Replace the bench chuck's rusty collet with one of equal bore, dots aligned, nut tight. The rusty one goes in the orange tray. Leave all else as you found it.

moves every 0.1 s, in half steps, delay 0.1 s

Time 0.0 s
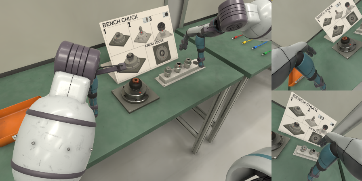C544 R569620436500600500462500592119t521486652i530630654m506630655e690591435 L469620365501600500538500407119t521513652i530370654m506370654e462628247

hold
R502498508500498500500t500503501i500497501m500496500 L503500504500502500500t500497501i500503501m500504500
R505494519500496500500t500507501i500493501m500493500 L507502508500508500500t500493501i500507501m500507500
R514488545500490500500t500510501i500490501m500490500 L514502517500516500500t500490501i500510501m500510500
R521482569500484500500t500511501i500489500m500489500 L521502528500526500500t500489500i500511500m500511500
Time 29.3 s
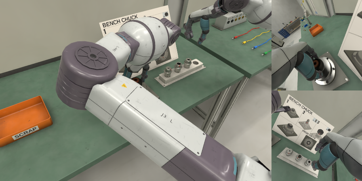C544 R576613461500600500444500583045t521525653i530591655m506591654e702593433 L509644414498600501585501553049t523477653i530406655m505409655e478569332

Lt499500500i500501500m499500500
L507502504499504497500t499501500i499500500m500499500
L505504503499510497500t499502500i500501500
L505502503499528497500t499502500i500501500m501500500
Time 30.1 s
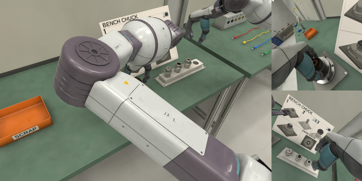C544 R577613461500600500444500583045t521525653i530591655m506591654e702593433 L509644415499600500596501528062t522483653i530400654m505401655e479565330

L499496497502604501500i499498500m501497500e440546407
L497498496502606501500i500501500m500501500e431580397
L495500497501606498500e432602391
L495500497501604498500
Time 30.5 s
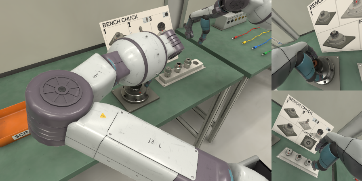C544 R577613461500600500444500583045t521525653i530591655m506591654e702593433 L510644415498600499593501463068t522485653i529397654m506397654e468573313

L497498498503602499500
L498498499504596497500e474542403
L498498499504590497500
L497498498502584497500
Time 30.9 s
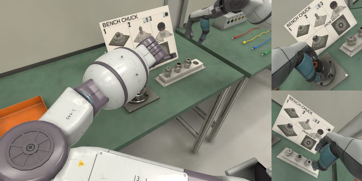C544 R577613461500600500444500583045t521525653i530591655m506591654e702593433 L510644414498600499537500407067t522486653i530399654m506398654e460587292

L496500500501578498500e491524458
L497500501501576498500
L497500501501574498500
L497500501499572497500e499512506
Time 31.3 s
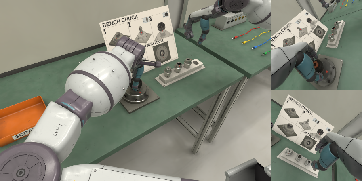C544 R576613461500600500444500583045t521525653i530591655m506591654e702593433 L510643414498600500487500401067t522486653i530399654m506398654e458592284

L497500501499572497500t500499500i500501500
L499500502499574497500t500496500i500504500m500504500
L499502502499578497500t500495500i500505500m500505500
L499500502499566497500t500495500i500505500m500505500e505510549
